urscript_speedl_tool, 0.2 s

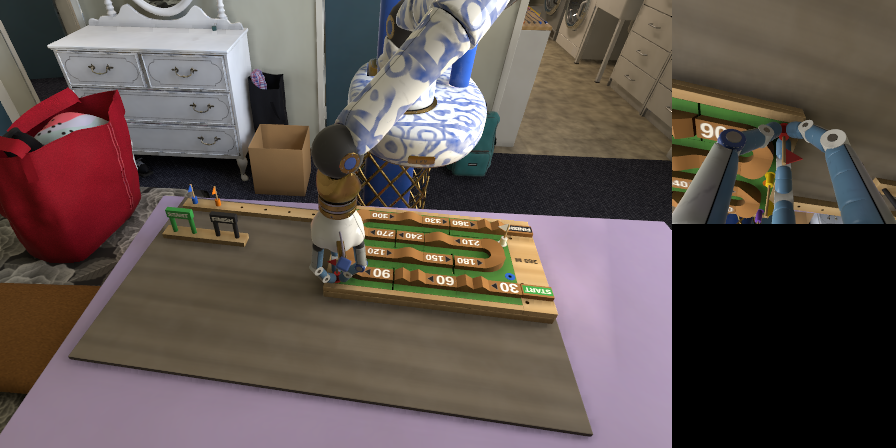R 5 539 502, 0 100 1, -91 0 42, 8, tips 0 -12 146, 10 6 146, -11 6 146. Base. Camera 594, 0 65 76, 100 0 0

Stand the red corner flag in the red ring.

speedl(in_tool([0.001, -0.001, -0.006, 0.00, 0.00, 0.00]), a=5)
rq_move(233)
set_thumb([0.000, -0.014, 0.003])
set_index([0.017, 0.010, 0.004])
set_middle([-0.016, 0.010, 0.004])
set_base([0.000, 0.000, 0.00])
